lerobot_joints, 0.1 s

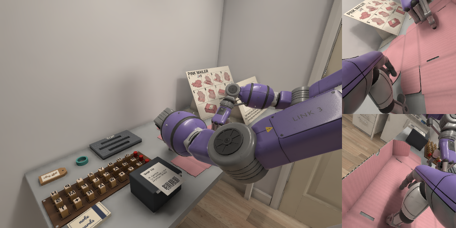R joints 60 22 -34 72 71 -82 -67, 505 -96 17, -4 0 -100, 2 100 0, 44, tips 15 7 125, 15 90 126, 6 44 73, -10 40 65. L joints 69 25 -48 59 83 -50 -64, 616 107 17, 20 -8 -98, -37 92 -16, 27, tips 16 -18 107, 16 -77 108, 6 -44 74, -10 -40 66. Torso joints 461. Base. Camera 177 614 449, 62 -68 -39, -73 -68 1
{"right_j1.pos": 59.9, "right_j2.pos": 22.0, "right_j3.pos": -34.1, "right_j4.pos": 72.0, "right_j5.pos": 70.8, "right_j6.pos": -82.3, "right_j7.pos": -66.7, "right_grip.pos": 46, "right_thumb_x.pos": 15.5, "right_thumb_y.pos": 7.3, "right_thumb_z.pos": 125.1, "right_index_x.pos": 14.7, "right_index_y.pos": 89.6, "right_index_z.pos": 125.8, "right_middle_x.pos": 6.3, "right_middle_y.pos": 43.7, "right_middle_z.pos": 72.6, "right_ring_x.pos": -9.9, "right_ring_y.pos": 40.3, "right_ring_z.pos": 64.6, "left_j1.pos": 68.9, "left_j2.pos": 25.4, "left_j3.pos": -48.4, "left_j4.pos": 58.8, "left_j5.pos": 83.1, "left_j6.pos": -49.9, "left_j7.pos": -64.2, "left_grip.pos": 29, "left_thumb_x.pos": 15.7, "left_thumb_y.pos": -17.8, "left_thumb_z.pos": 106.6, "left_index_x.pos": 16.0, "left_index_y.pos": -76.9, "left_index_z.pos": 107.8, "left_middle_x.pos": 6.3, "left_middle_y.pos": -43.6, "left_middle_z.pos": 74.3, "left_ring_x.pos": -9.9, "left_ring_y.pos": -40.2, "left_ring_z.pos": 65.9, "t1.pos": 461.0, "forward.pos": 0.0, "left.pos": 0.0, "turn_left.pos": 0.0}

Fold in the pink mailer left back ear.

{"right_j1.pos": 59.4, "right_j2.pos": 21.6, "right_j3.pos": -34.3, "right_j4.pos": 69.9, "right_j5.pos": 70.8, "right_j6.pos": -81.6, "right_j7.pos": -68.5, "right_grip.pos": 55, "right_thumb_x.pos": 14.6, "right_thumb_y.pos": 1.4, "right_thumb_z.pos": 124.4, "right_index_x.pos": 15.0, "right_index_y.pos": 93.3, "right_index_z.pos": 125.6, "right_middle_x.pos": 6.4, "right_middle_y.pos": 43.8, "right_middle_z.pos": 72.1, "right_ring_x.pos": -9.9, "right_ring_y.pos": 40.3, "right_ring_z.pos": 64.7, "left_j1.pos": 68.9, "left_j2.pos": 25.4, "left_j3.pos": -48.6, "left_j4.pos": 58.9, "left_j5.pos": 82.7, "left_j6.pos": -49.6, "left_j7.pos": -63.9, "left_grip.pos": 29, "left_thumb_x.pos": 15.8, "left_thumb_y.pos": -17.9, "left_thumb_z.pos": 106.6, "left_index_x.pos": 15.9, "left_index_y.pos": -77.6, "left_index_z.pos": 108.2, "left_middle_x.pos": 6.3, "left_middle_y.pos": -43.3, "left_middle_z.pos": 74.8, "left_ring_x.pos": -9.9, "left_ring_y.pos": -40.2, "left_ring_z.pos": 66.0, "t1.pos": 460.3, "forward.pos": 0.0, "left.pos": 0.0, "turn_left.pos": 0.0}
